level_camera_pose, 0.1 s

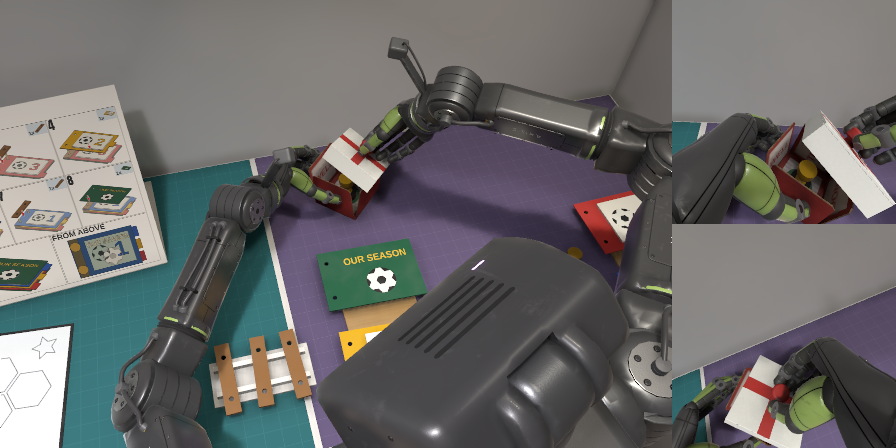R 57 760 747, -68 72 -8, 34 42 84, 16, tips 15 27 124, 21 58 125, 4 58 125, -13 53 122, -28 55 110. L -16 826 730, 77 59 24, 30 0 -95, 81, tips 15 1 124, 21 -95 125, 4 -95 125, -12 -95 121, -28 -95 107. Base. Camera 885, 0 80 61, 100 0 0
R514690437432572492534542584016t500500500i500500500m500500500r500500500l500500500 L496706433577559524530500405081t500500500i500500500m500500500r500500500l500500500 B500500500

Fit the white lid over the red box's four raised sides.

R513690436433574492535540584001t501512497i499492497m500497499 L497707433578558524530500405081l500499500
